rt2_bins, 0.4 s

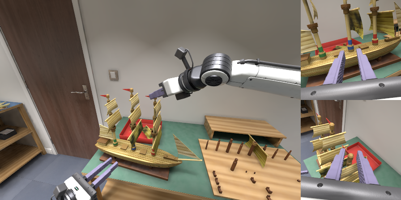R 609 -104 446, 76 41 -51, 48 -88 0, 30. L 546 106 145, 75 -66 -9, -66 -75 0, 30. Base. Camera 161 -14 623, 91 -14 -40, -15 -99 0

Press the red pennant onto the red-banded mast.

0 128 128 132 129 126 128 195 128 128 128 128 128 128 196 128 128 128
